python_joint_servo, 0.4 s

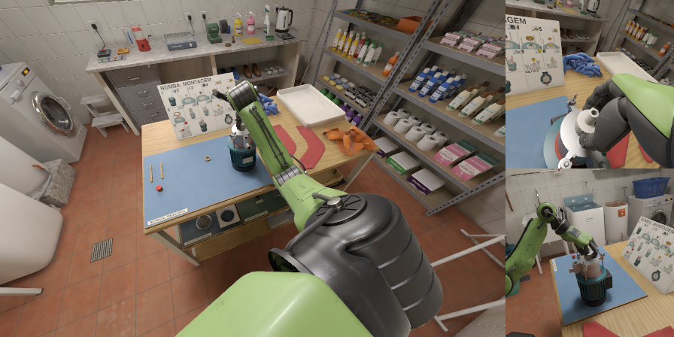R joints 35 26 101 -104 60, 597 -370 270, 25 12 -96, 45 -89 0, 35, tips 12 23 124, 25 72 126, 6 74 125, -10 43 56. Torso joints 784. Base. Head -38 52. Camera 110 -47 712, 48 -38 -79, -62 -79 0
arm.servo_j([0.604, 0.454, 1.770, -1.817, 1.048])
arm.gripper.move(0.035)
arm.move_thumb(0.012, 0.023, 0.124)
arm.move_index(0.025, 0.072, 0.126)
arm.move_middle(0.006, 0.074, 0.125)
arm.move_ring(-0.010, 0.043, 0.056)
torso.move(0.784)
base.move(0.000, 0.000, 0.000)
head.move(-0.666, 0.906)

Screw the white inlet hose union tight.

arm.servo_j([0.602, 0.455, 1.772, -1.819, 1.053])
arm.gripper.move(0.048)
arm.move_thumb(0.013, 0.016, 0.124)
arm.move_index(0.024, 0.080, 0.125)
arm.move_middle(0.006, 0.079, 0.125)
arm.move_ring(-0.010, 0.042, 0.060)
